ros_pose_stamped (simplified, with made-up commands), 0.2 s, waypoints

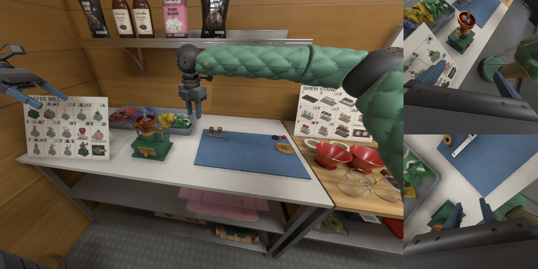R 651 171 224, 8 -4 -100, -47 -88 0, 40. L 471 635 311, 19 -67 -72, -89 -42 15, 110. Camera 144 26 487, 80 18 -58, 22 -98 0
right_pose: {position: {x: 0.6506, y: 0.1710, z: 0.2240}, orientation: {x: 0.969, y: -0.245, z: 0.043, w: 0.010}}
right_gripper: {position: 0.0402}
left_pose: {position: {x: 0.4706, y: 0.6347, z: 0.3114}, orientation: {x: 0.798, y: -0.474, z: 0.270, w: 0.257}}
left_gripper: {position: 0.1100}

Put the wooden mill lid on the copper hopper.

right_pose: {position: {x: 0.6759, y: 0.0738, z: 0.1908}, orientation: {x: 0.969, y: -0.245, z: 0.043, w: 0.012}}
left_pose: {position: {x: 0.4703, y: 0.6352, z: 0.3112}, orientation: {x: 0.799, y: -0.471, z: 0.269, w: 0.258}}
